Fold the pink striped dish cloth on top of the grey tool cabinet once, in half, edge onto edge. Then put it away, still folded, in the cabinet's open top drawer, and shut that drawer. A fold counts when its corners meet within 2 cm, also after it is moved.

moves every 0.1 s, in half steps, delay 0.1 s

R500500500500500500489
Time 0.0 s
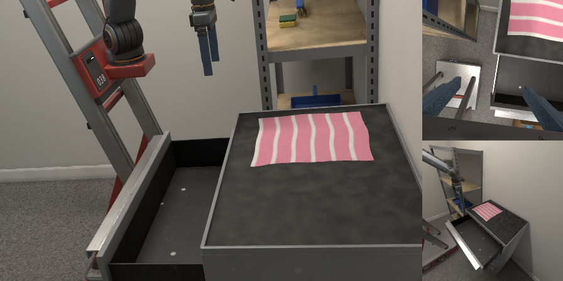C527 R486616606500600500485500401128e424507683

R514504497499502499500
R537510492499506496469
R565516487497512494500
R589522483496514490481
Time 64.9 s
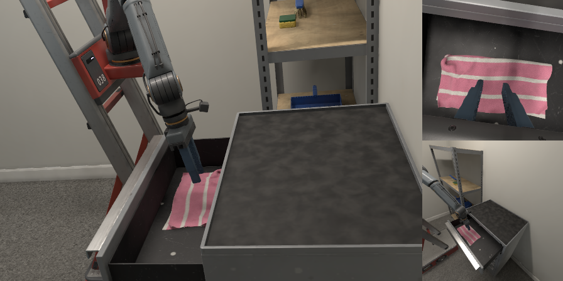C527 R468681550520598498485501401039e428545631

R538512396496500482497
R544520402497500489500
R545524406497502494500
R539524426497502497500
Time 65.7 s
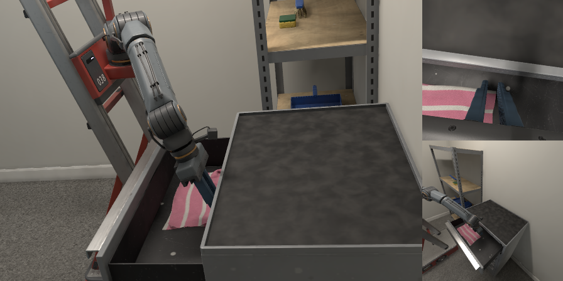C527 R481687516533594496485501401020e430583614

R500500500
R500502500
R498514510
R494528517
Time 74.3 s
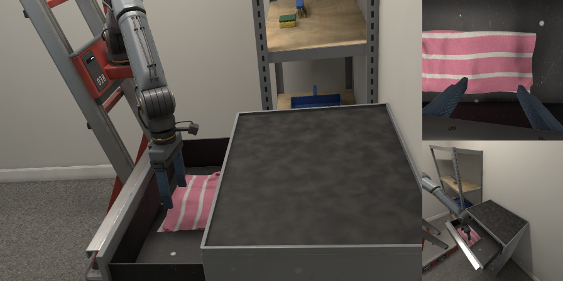C527 R451686541500600499475499403112e426556623

R515536553503486500500
R508540528501492499500
R504540510
R499532499
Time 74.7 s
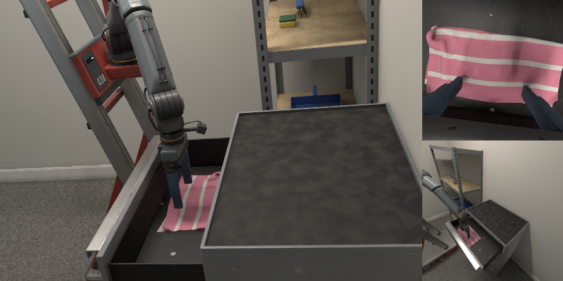C527 R454693550500600500485500401122e429552626

R503522500
R514508497
R527502496
R533500496
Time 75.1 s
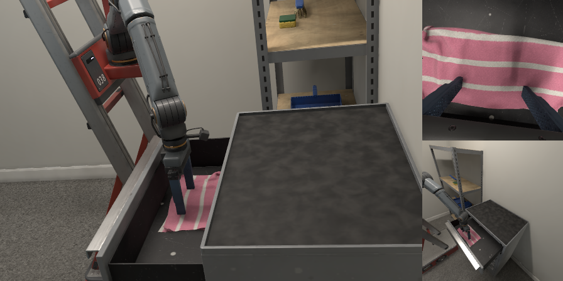C527 R456697550501600500485500401122e430556625

R535500496
R537500495
R531496495
R517478497
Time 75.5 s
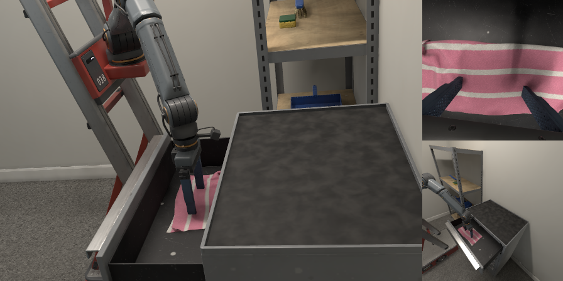C527 R464697549500600500485500401122e434558625

R506458497500504500490
R496448487500514500489
R490450479500524500477
R488468473500530500500
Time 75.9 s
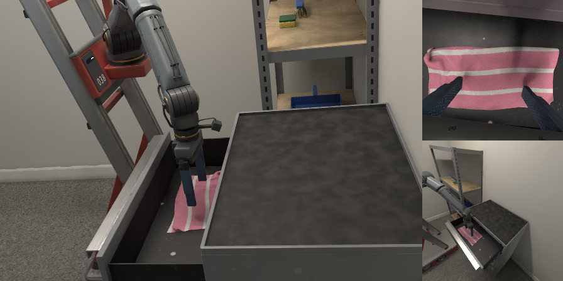C527 R464689547500600500478500403122e434555626

R488488470500534500469
R486498469500536500500
R486498469500536500489
R488498470500534500500
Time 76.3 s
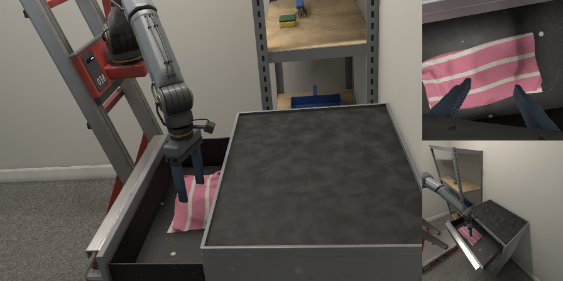C527 R462685540500600500453500412078e432557625

R488496470500536500488
R488496470500536500500
R488498470500534500488
R489498472500534500500
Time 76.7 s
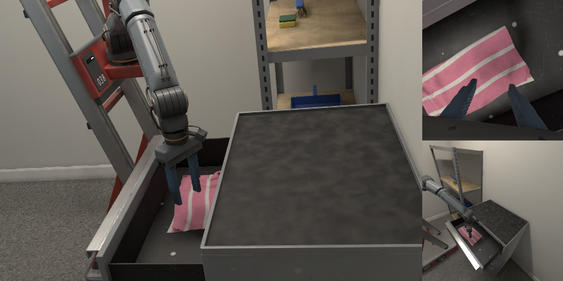C527 R459685533501600500431501428055e430562622

R489498472500534500488
R488496470499534501500
R486498469499534501491
R488504464500532500500
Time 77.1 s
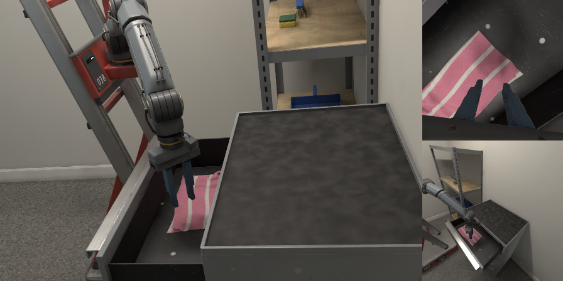C527 R456684527500600500414500448032e429567619

R486512463500528500500
R491520465500518500500
R496524470
R497518483
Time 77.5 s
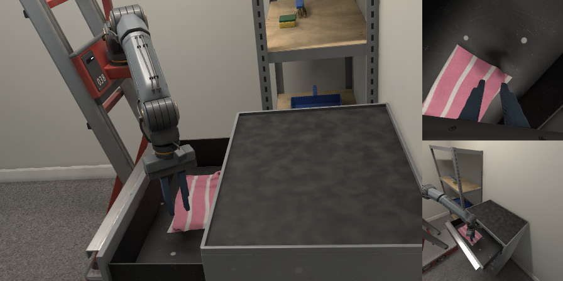C527 R454687519500600501407500464032e428577615

hold
R499498499
hold
R500498503500502500503
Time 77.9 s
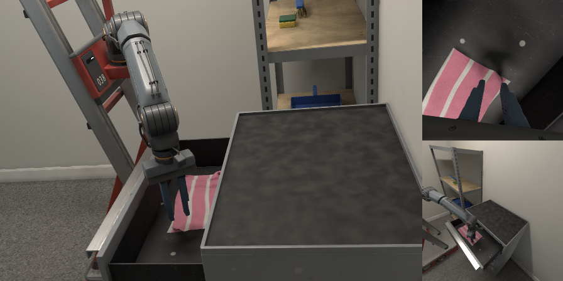C527 R453689518500600500407500464032e427582614

R503488517500508500500
R507476533500514500509
R509466555500522500500
R510468571500530500503
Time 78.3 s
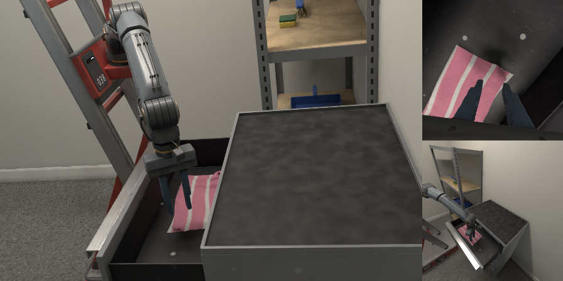C527 R454685523500600500404500471041e428575616

R513474579500534500500
R512488581501534501503
R512494581501534501500
R513498579501534499500
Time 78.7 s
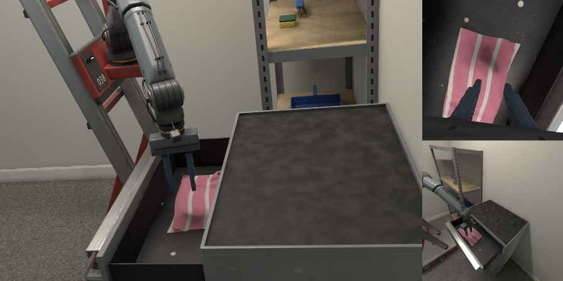C527 R457681540500600500400500496046e429556624

R513498579501534499500
R510500577501534501505
R512500578501534501500
R512500581501534499500
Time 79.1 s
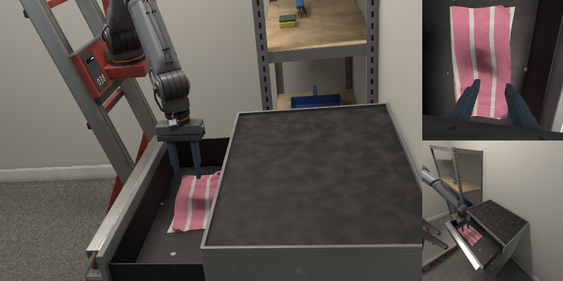C527 R460681557500600500403500523051e431544633

R512502581501534499500
R512506578501532501504
R510516571501528501500
R510524560501522499500
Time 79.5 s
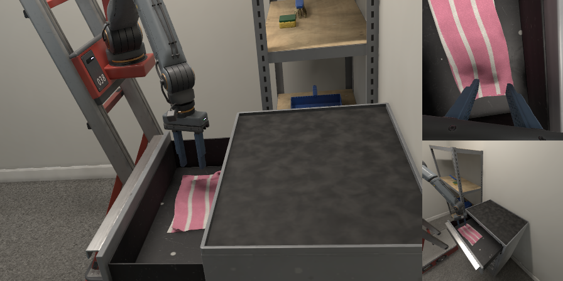C527 R463682575500600500411500546055e432535641

R508530545501516499500
R507526533500510500500
R503516517
hold
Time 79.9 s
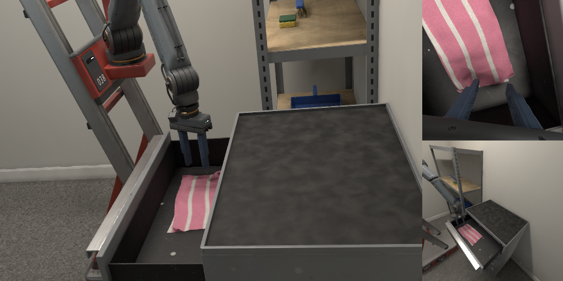C527 R464688584500600500417500556055e435534643

R500500500
hold
R500502500500500500491
R501514504500494500500
R503526509500490497485
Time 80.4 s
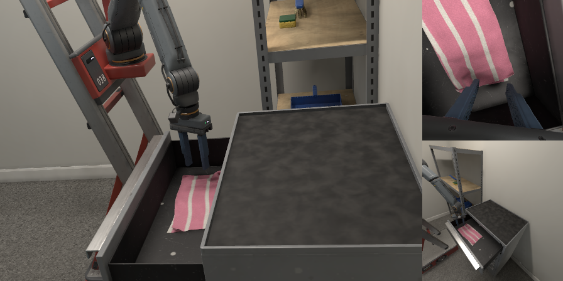C527 R464689584500600500417500555055e435534643

R503530511499490496500
R501528507497490497500
R501524507
R500518503500498500500
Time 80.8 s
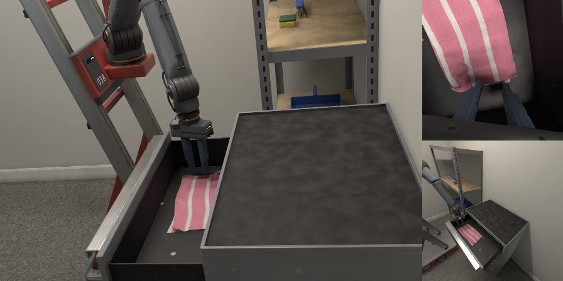C527 R465695586502600499413502549040e436537641

R500514500
R500512500
R500506500
hold
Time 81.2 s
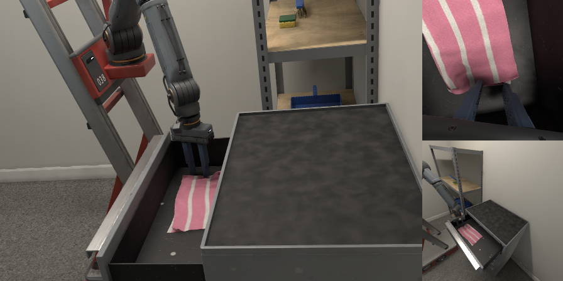C527 R465698586502600499412502548040e437539640

hold
R501504501500500500506
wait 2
R499504501
R499504501501498499506
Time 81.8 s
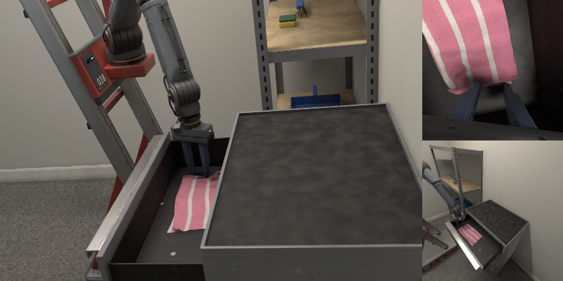C527 R465698586502600499412502548046e437539640

R501504501501494499500
R504504501500490500506
R506504500500488500500
R506504500500488500500
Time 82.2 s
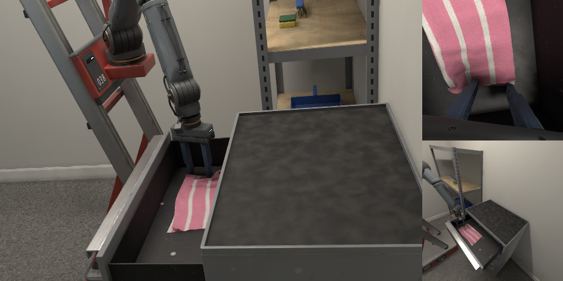C527 R465698586502600499411502545058e437539640

R507504502500488500500
R507504502500488500500
hold
R503504500
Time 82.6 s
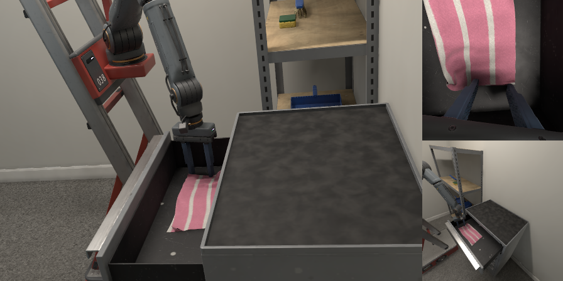C527 R466698586502600499407502536057e438539640

hold
hold
R500484500
R500462500500498497500
R497450494501490499500
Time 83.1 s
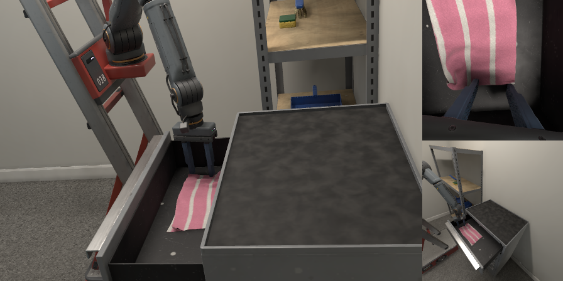C527 R467697586502600499407502536058e438539640

R495454486500480500500
R495470480500470500500
R493486479500464500497
R493492476500462503500
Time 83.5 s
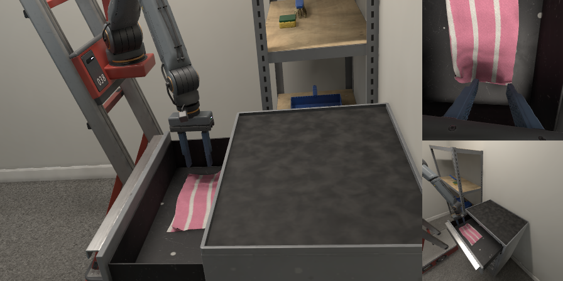C527 R466687583503600500402503522058e435534643

R490492476499464501500
R490492476500464500500
R492492477500462500500
R495492477499462501500
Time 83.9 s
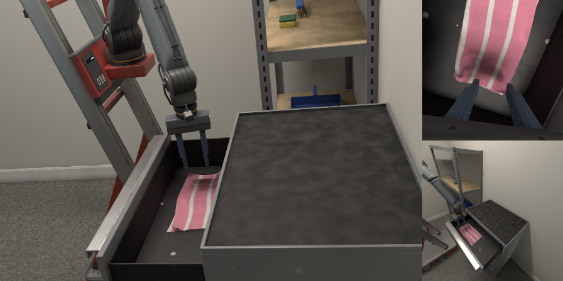C527 R464686578502600500400502493055e433535641

R492492477499464501500
R492492474499464501500
R492492474500462500497
R493492476500462500500
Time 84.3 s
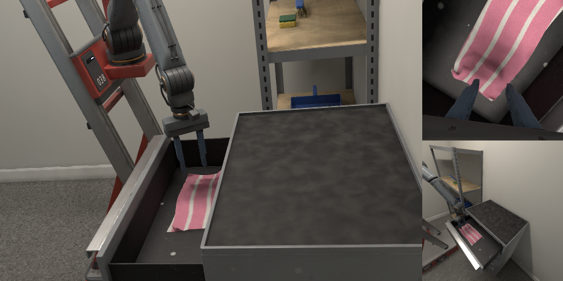C527 R462684573501600500406501465055e432536640

R493492476499462501500
R492492477500464503500
R492492477500466500500
R493494482500472500500
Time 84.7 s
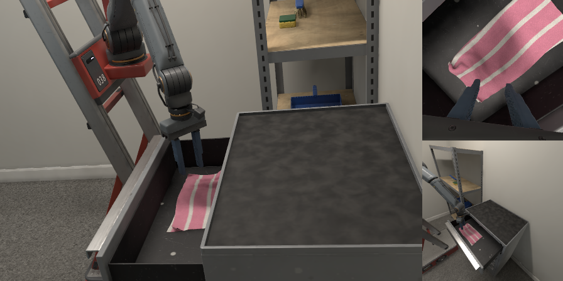C527 R461682568500600500420500440052e431538638

R496494487499480501500
R499498493499490501500
R500498497500496500500
hold
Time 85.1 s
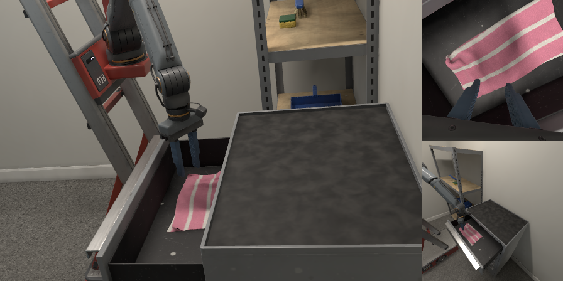C527 R459681565500600500431500428052e431539637

R500500500
R500496500500500500492
R499478501500492500500
R496452501500484500480
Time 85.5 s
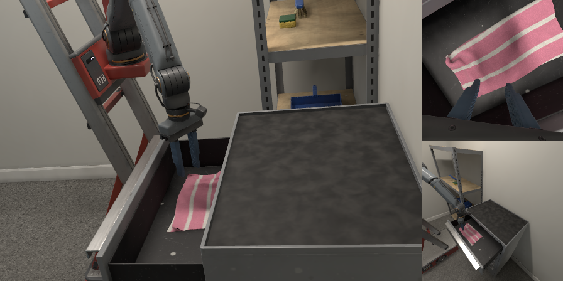C527 R459681565500600501431500428052e431539637

R491424503500474500500
R487406501500466500481
R473404501500464500500
R455416499500464500493
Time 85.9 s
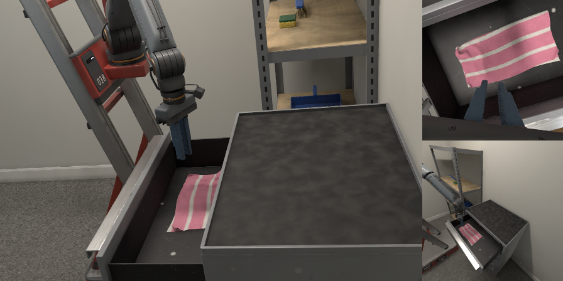C527 R458665565500600500446500416020e427531643

R426446499500470500500
R405472497501476501496
R394490497501480501500
R395500499500482500492
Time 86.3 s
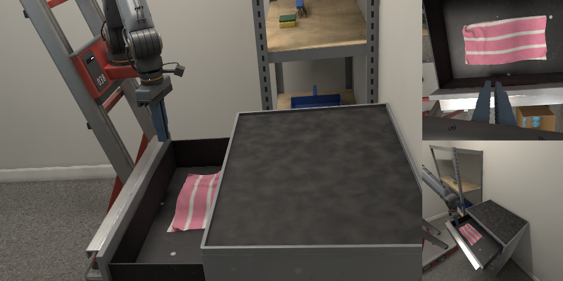C527 R442652565500600500467500406008e418523649

R394506497500482500500
R398516499501482501500
R418546499500486503500
R446576499499492501500
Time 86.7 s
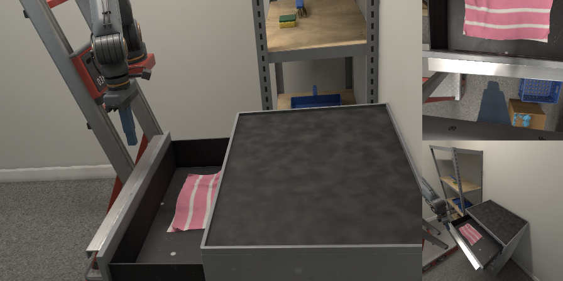C527 R419654564501600501481501402000e408521649

R480584497
R506576497
R523550497
R528524498
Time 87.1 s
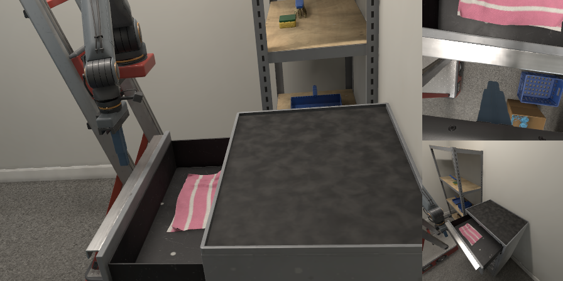C527 R413671564501600500484500401000e407528641

R533506496500498500500
R534502495
R537500495500500500500
R544500494
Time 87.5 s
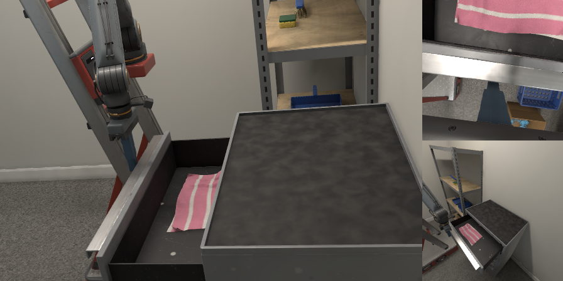C527 R420674563500600500485500401000e410530639

R561500491
R578500488
R585500487
R588500487
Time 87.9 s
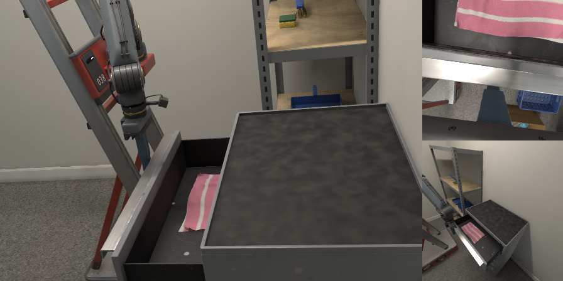C527 R432674561500600500485500401000e416532638

R585500487
R585500487
R585500487
R588500487
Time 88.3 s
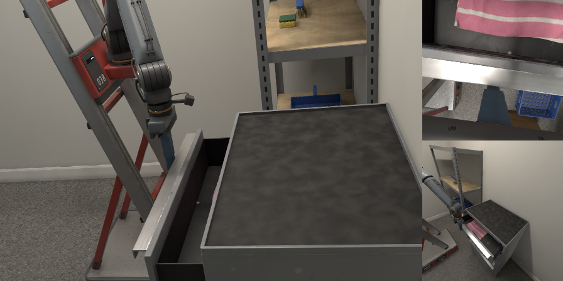C527 R450674558500600501485501401000e425537637

R585500487
R581500488
R567500491
R550500494
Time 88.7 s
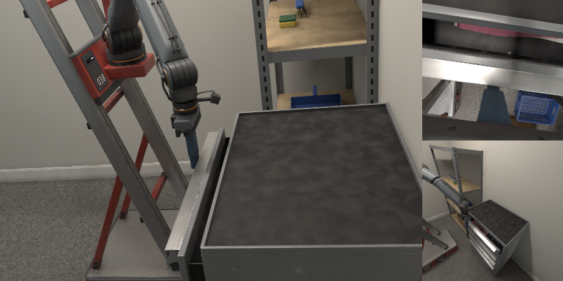C527 R468674556500600501485501401000e434542635

R531500495
R526500495
R524500496
R524500496
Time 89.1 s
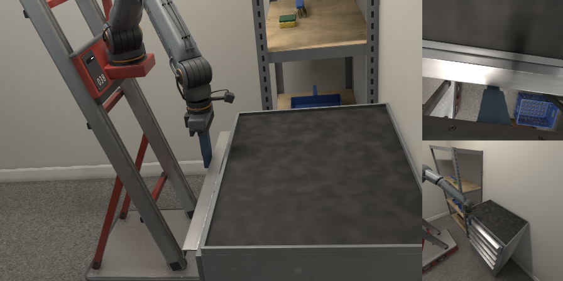C527 R476674554500600501485500401000e438546634

R521500496
R518498496
R511498497
hold
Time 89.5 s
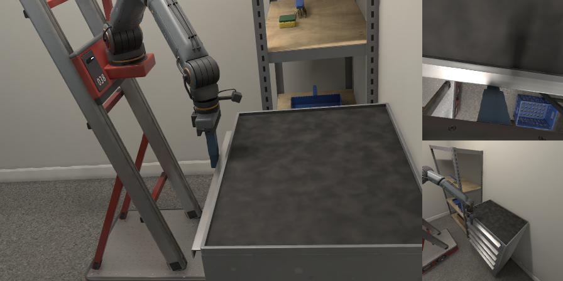C527 R480674554500600501485501401000e440548634

hold
R489496500499500499510
R467488504500500500527
R442474509
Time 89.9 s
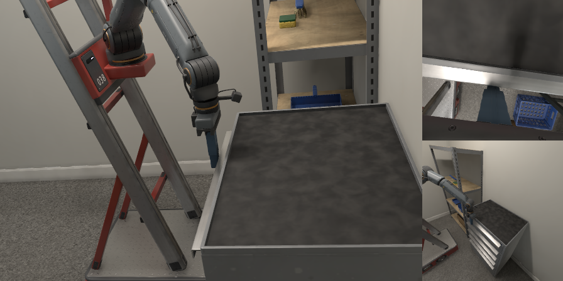C527 R480674554500600500485500401000e440547634

R432458510500500500540
R435440510500500500526
R445428509500500500529
R453420506
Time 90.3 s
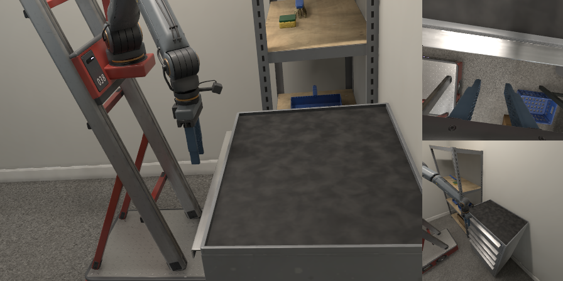C527 R467665556500600500485500401049e432538638

R460422505501500501511
R470440504
R480460503
R490480501
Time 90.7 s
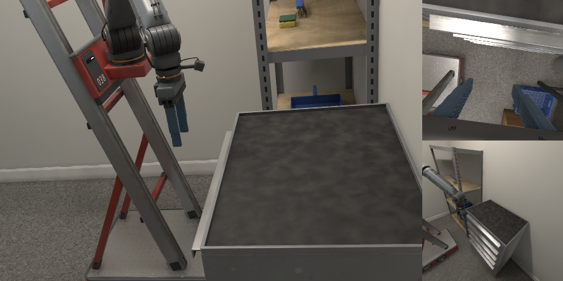C527 R458649557500600500485500401080e425529645

hold
R500500500
hold
hold
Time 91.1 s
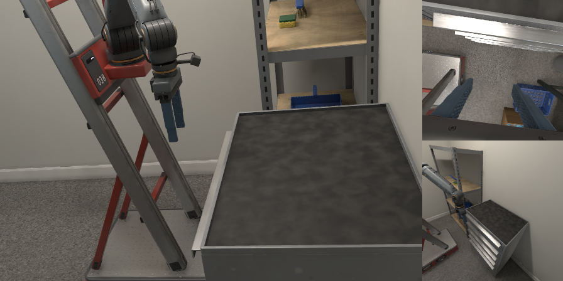C527 R457646557500600501485501401080e425528646

hold
hold
R500500500
hold
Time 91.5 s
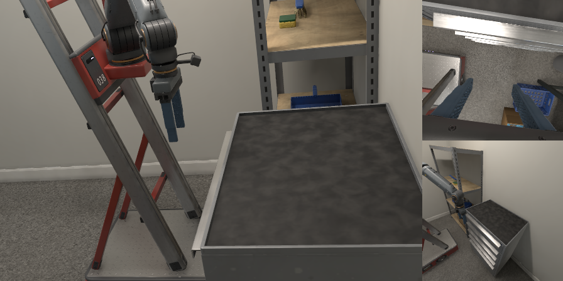C527 R457646557500600501485501401080e425528646

hold
hold
hold
hold
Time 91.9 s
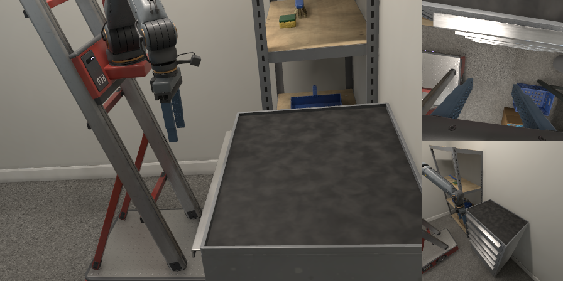C527 R457646557500600501485501401080e425528646

done
